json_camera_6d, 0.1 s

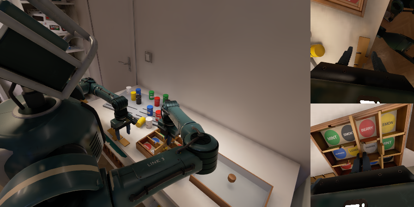R 64 196 778, -2 85 53, 70 39 -60, 6. L -178 175 849, -3 84 53, -70 37 -62, 56. Base. Camera 1500, 2 -85 -53
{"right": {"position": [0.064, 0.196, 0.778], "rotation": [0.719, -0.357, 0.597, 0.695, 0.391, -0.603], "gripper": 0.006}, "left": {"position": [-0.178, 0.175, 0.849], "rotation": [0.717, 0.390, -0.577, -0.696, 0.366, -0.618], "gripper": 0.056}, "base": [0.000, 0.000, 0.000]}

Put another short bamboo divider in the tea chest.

{"right": {"position": [0.064, 0.197, 0.779], "rotation": [0.718, -0.357, 0.597, 0.695, 0.391, -0.603], "gripper": 0.000}, "left": {"position": [-0.178, 0.175, 0.849], "rotation": [0.717, 0.390, -0.577, -0.696, 0.366, -0.618], "gripper": 0.056}, "base": [0.000, 0.000, 0.000]}
